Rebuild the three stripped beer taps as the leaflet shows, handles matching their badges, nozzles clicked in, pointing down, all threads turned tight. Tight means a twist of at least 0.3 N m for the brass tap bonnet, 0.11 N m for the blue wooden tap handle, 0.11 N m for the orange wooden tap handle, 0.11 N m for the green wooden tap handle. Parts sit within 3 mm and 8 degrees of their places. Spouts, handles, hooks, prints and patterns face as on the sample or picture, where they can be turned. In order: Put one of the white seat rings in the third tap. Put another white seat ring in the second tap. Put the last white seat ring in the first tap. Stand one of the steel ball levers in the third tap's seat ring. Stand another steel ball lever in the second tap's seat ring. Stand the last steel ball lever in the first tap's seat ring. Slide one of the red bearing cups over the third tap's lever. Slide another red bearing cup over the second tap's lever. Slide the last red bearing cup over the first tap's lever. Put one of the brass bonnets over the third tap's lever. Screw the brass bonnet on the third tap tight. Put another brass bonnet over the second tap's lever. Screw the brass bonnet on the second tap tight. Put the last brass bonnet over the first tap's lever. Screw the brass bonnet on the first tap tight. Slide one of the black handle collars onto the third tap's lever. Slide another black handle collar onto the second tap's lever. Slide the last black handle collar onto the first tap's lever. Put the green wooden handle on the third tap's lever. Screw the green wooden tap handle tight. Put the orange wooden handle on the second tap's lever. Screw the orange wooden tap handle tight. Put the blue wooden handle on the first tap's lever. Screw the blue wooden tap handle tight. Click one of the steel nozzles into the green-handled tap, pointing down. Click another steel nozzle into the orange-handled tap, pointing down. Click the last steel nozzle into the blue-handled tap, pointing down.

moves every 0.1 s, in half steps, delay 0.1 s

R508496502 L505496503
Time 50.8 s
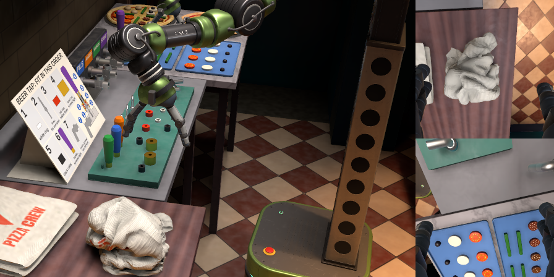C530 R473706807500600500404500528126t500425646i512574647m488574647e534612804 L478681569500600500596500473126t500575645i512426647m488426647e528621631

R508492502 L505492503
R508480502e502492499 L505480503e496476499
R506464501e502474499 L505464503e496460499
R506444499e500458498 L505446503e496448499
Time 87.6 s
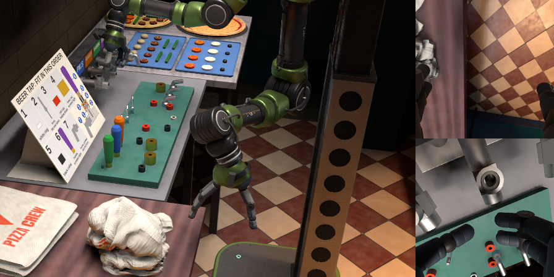C530 R436719746507599510541488590022t500480629i512519630m488519631e524660735 L521721545488598485599510487126t500575645i512426647m488426647e564674623

R614532425491504505500
R612536425491504505500
R611538428491504505500
R611542428491504505500
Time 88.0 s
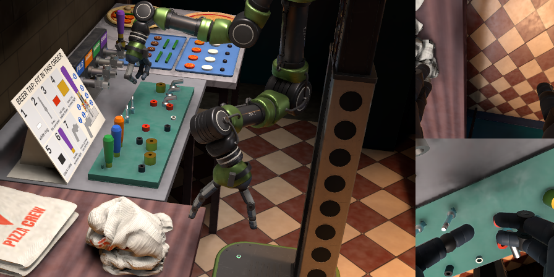C530 R456725733504600505544494590022t500480629i512519630m488519631e546670729 L521721544488598485599510487126t500575645i512426647m488426647e564674623

R611544428491504505500
R607548429491504505500
R602552433491504505500
R589552444493504504500
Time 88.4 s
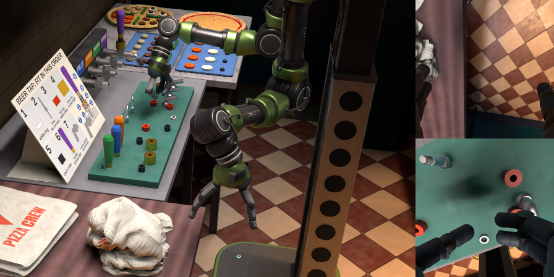C530 R474733721500600500546499589022t500480629i512519630m488519631e567674724 L521721544488598485599510487126t500575645i512426647m488426647e564674623

R572550455493504504500
R546540472
R526530483
R510518492
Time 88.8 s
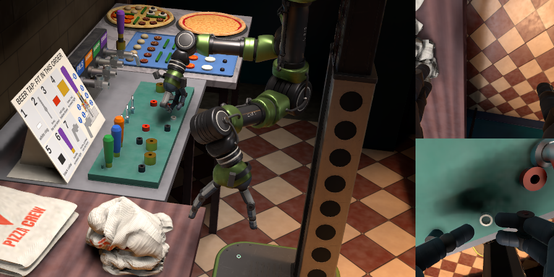C530 R483741714499600498547503588022t500480629i512519630m488519631e578674723 L521721544488598485599510487126t500575645i512426647m488426647e564674622

R506508498
hold
hold
hold
R502508499
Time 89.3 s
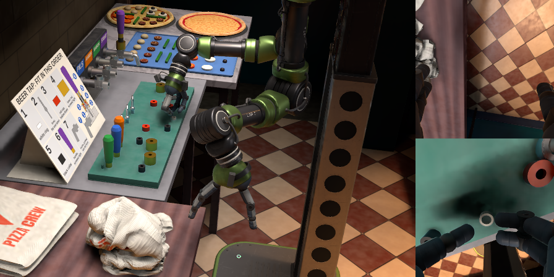C530 R484742714499600497547503588022t500480629i512519630m488519631e578674723 L521721544488598485599510487126t500575645i512426647m488426647e564674622

R501518502
R501526502
R501526502
R502520499
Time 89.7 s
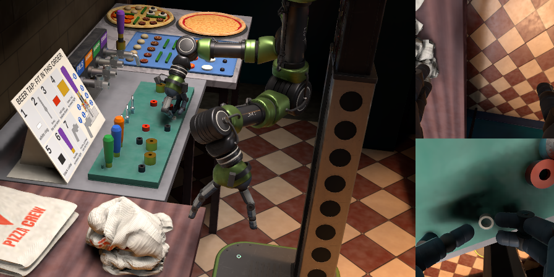C530 R484745714499600497547503588022t500480629i512519630m488519631e577674723 L521721544488598485599510487126t500575645i512426647m488426647e564674622

R502514499
hold
hold
hold
